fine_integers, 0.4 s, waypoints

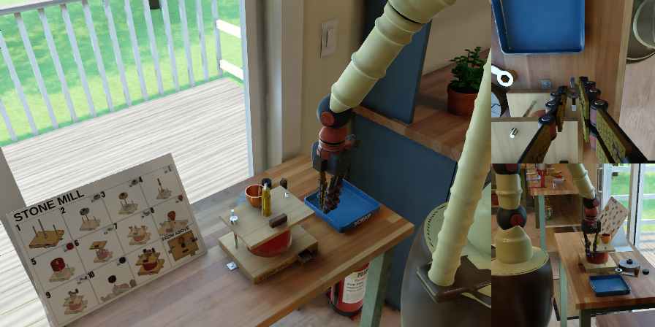R 333 283 134, 1 1 -100, -93 -38 -2, 17. Camera -508 666 892, 81 -16 -56, -23 -97 -5
33316,28296,13406,-25944,17410,-56,1717

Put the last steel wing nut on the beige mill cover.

36049,32119,17606,-30496,7403,31,920
